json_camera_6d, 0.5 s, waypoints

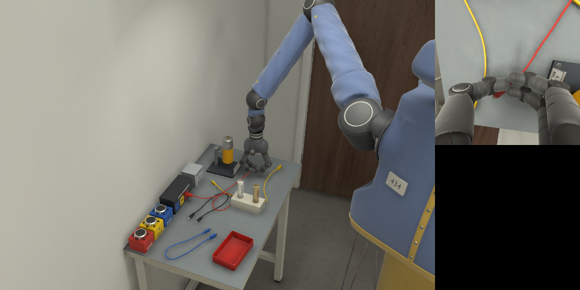R 175 117 2037, 4 86 51, -94 -14 31, 0, tips 0 -8 158, 15 11 159, -15 8 160. Base. Camera 1243, -2 -84 -54
{"arm": {"position": [0.175, 0.117, 2.037], "rotation": [-0.335, 0.492, -0.804, -0.941, -0.137, 0.308], "gripper": 0.000, "thumb": [0.000, -0.008, 0.158], "index": [0.015, 0.011, 0.159], "middle": [-0.015, 0.008, 0.160]}, "base": [0.000, 0.000, 0.000]}

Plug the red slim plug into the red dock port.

{"arm": {"position": [0.125, 0.117, 1.965], "rotation": [-0.099, 0.543, -0.834, -0.995, -0.027, 0.100], "gripper": 0.000, "thumb": [0.000, -0.006, 0.157], "index": [0.015, 0.010, 0.159], "middle": [-0.015, 0.005, 0.159]}, "base": [0.000, 0.000, 0.000]}
